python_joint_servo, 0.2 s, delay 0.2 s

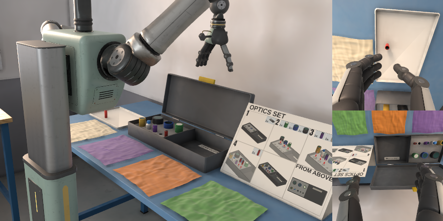R joints -32 146 52 99 -84 44 52, 502 -247 410, 0 0 -100, 0 100 0, 126, tips 0 -75 145, 23 74 147, 0 74 147, -23 74 147. L joints 120 72 -129 106 -78 6 -62, 455 453 134, 0 0 -100, 100 -7 0, 26, tips 0 23 145, 23 -21 147, 0 -21 147, -23 -21 146. Torso joints 787. Base. Camera -597 -1107 647, 66 69 -30, 73 -69 2
right.servo_j([-0.562, 2.555, 0.906, 1.734, -1.461, 0.777, 0.908])
right.gripper.move(0.126)
right.move_thumb(0.000, -0.075, 0.145)
right.move_index(0.023, 0.074, 0.147)
right.move_middle(0.000, 0.074, 0.147)
right.move_ring(-0.023, 0.074, 0.147)
left.servo_j([2.096, 1.250, -2.250, 1.846, -1.358, 0.106, -1.086])
left.gripper.move(0.026)
left.move_thumb(0.000, 0.023, 0.145)
left.move_index(0.023, -0.021, 0.147)
left.move_middle(0.000, -0.021, 0.147)
left.move_ring(-0.023, -0.021, 0.146)
torso.move(0.787)
base.move(0.000, 0.000, 0.000)

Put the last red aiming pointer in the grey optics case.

left.servo_j([2.042, 1.261, -2.310, 1.761, -1.265, 0.080, -1.159])
left.move_thumb(0.000, 0.022, 0.145)
left.move_middle(0.000, -0.021, 0.146)
